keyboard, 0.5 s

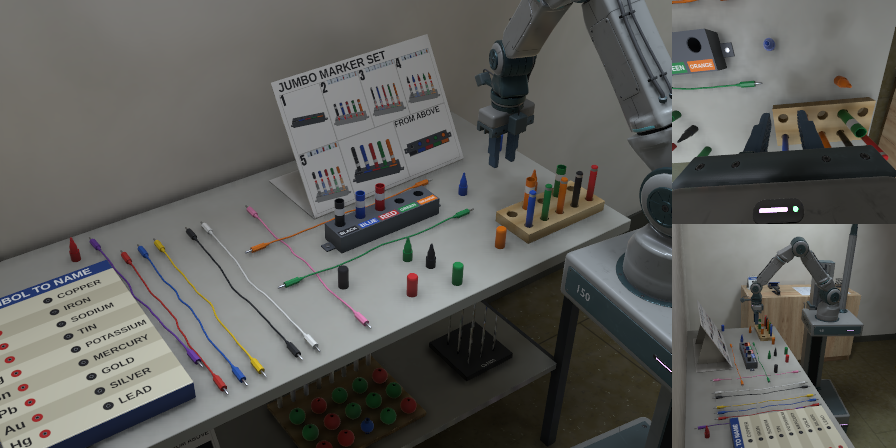R 322 923 1536, 0 100 -1, 85 0 53, 34. Base. Camera 1055, -1 58 82, 100 2 0

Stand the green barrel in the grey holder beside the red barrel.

> d101 f9 w17
